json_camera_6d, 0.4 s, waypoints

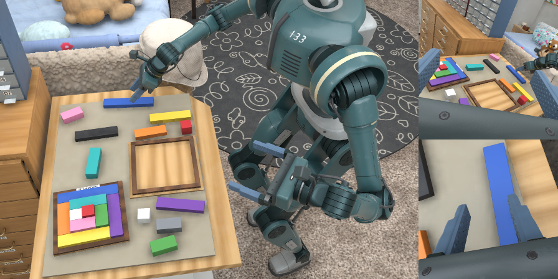R -265 -160 1578, -63 55 55, -7 -74 66, 47. L 83 57 999, -87 -33 38, 49 -72 50, 110. Base. Camera 1163, 0 -66 -75
{"right": {"position": [-0.265, -0.160, 1.578], "rotation": [-0.777, -0.377, -0.504, -0.070, -0.744, 0.664], "gripper": 0.047}, "left": {"position": [0.083, 0.057, 0.999], "rotation": [-0.107, -0.613, -0.783, 0.486, -0.719, 0.497], "gripper": 0.110}, "base": [0.000, 0.000, 0.000]}

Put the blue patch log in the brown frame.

{"right": {"position": [-0.316, -0.157, 1.604], "rotation": [-0.778, -0.377, -0.503, -0.062, -0.751, 0.658], "gripper": 0.047}, "left": {"position": [0.083, 0.057, 0.999], "rotation": [-0.107, -0.613, -0.783, 0.486, -0.719, 0.497], "gripper": 0.110}, "base": [0.000, 0.000, 0.000]}
